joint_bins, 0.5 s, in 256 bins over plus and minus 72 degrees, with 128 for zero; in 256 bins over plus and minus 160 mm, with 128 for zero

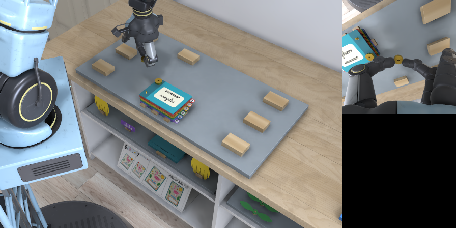R joints -37 26 3 130 4 22 -60, 433 324 102, 0 5 -100, -11 99 5, 17, tips 0 -22 158, 30 114 166, 0 18 160, -30 107 171. Torso joints 511. Camera 183 -741 973, 21 66 -72, 95 -31 0

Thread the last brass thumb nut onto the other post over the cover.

152 125 150 133 109 132 69 3 128 128 128 128 128 128 128 128 128 128 128 128 128
